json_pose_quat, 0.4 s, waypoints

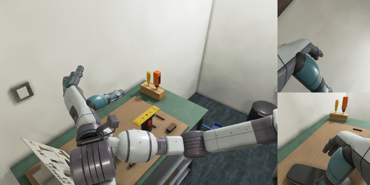R 897 -69 104, 50 -5 -87, -7 -100 1, 88, tips 21 4 153, 30 112 155, 6 112 154. L 701 66 635, 14 -98 -11, -93 -9 -35, 119, tips 21 13 152, 30 -130 154, 6 -130 154. Camera 367 444 968, 37 -70 -61, -89 -45 -3
{"right": {"position": [0.897, -0.069, 0.104], "rotation": [0.016, 0.965, -0.033, 0.258], "gripper": 0.088, "thumb": [0.021, 0.004, 0.153], "index": [0.030, 0.112, 0.155], "middle": [0.006, 0.112, 0.154]}, "left": {"position": [0.701, 0.066, 0.635], "rotation": [0.339, 0.468, -0.582, 0.572], "gripper": 0.119, "thumb": [0.021, 0.013, 0.152], "index": [0.030, -0.130, 0.154], "middle": [0.006, -0.130, 0.154]}}

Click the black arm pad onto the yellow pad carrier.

{"right": {"position": [0.901, -0.051, 0.091], "rotation": [0.013, 0.965, -0.032, 0.260], "middle": [0.006, 0.113, 0.154]}, "left": {"rotation": [0.339, 0.469, -0.581, 0.572]}}
